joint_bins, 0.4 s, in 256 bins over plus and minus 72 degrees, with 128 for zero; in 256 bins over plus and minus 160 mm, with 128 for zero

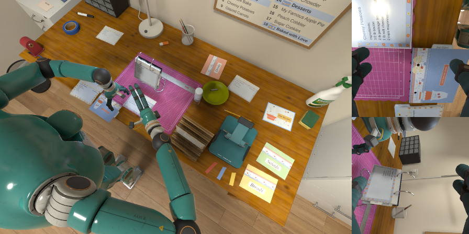R joints 31 84 -44 130 11 10 66, 397 -126 283, 44 88 -15, 17 8 98, 120, tips 0 -69 145, 12 68 147, -12 68 146. L joints 60 31 -58 104 62 -99 76, 387 53 76, -1 0 -100, -100 0 1, 109, tips 0 64 146, 12 -62 147, -12 -62 147. Torso joints 485. Base. Camera 218 -458 948, 28 20 -94, 55 -83 -1

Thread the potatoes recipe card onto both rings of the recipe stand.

128 128 128 128 128 128 128 243 128 128 128 128 128 128 128 128 128 139 106 125 90 124 137 118 220 128 128 128 128 128 128 128 128 128 128 128 128 128
